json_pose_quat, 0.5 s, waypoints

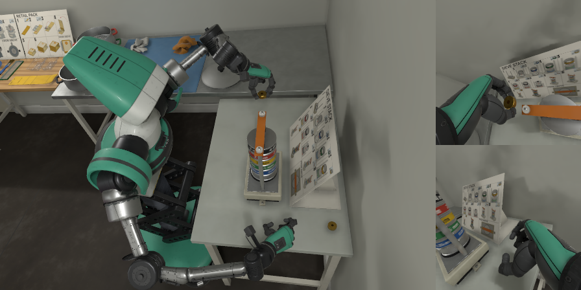R 565 -185 103, -17 78 -60, 94 31 14, 22, tips 17 21 106, 17 72 108, 6 44 74, -10 40 66, -22 39 59. L 493 149 395, 1 -1 -100, -87 -49 0, 22, tips 14 -27 124, 24 -64 125, 6 -66 125, -10 -43 56, -22 -42 51. Base. Camera 593 -655 1113, -23 60 -76, 97 17 -16
{"right": {"position": [0.565, -0.185, 0.103], "rotation": [0.322, -0.498, -0.744, -0.309], "gripper": 0.022, "thumb": [0.017, 0.021, 0.106], "index": [0.017, 0.072, 0.108], "middle": [0.006, 0.044, 0.074], "ring": [-0.010, 0.040, 0.066], "little": [-0.022, 0.039, 0.059]}, "left": {"position": [0.493, 0.149, 0.395], "rotation": [0.003, 0.864, -0.503, 0.005], "gripper": 0.022, "thumb": [0.014, -0.027, 0.124], "index": [0.024, -0.064, 0.125], "middle": [0.006, -0.066, 0.125], "ring": [-0.010, -0.043, 0.056], "little": [-0.022, -0.042, 0.051]}, "base": [0.000, 0.000, 0.000]}

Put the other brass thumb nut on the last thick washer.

{"right": {"position": [0.565, -0.185, 0.082], "rotation": [0.320, -0.494, -0.747, -0.309], "thumb": [0.017, 0.021, 0.107], "little": [-0.022, 0.040, 0.059]}, "left": {"position": [0.490, 0.150, 0.373], "rotation": [0.003, 0.864, -0.503, 0.004], "gripper": 0.008, "thumb": [0.015, -0.045, 0.119], "index": [0.022, -0.055, 0.123], "middle": [0.006, -0.057, 0.122], "ring": [-0.010, -0.042, 0.056]}}
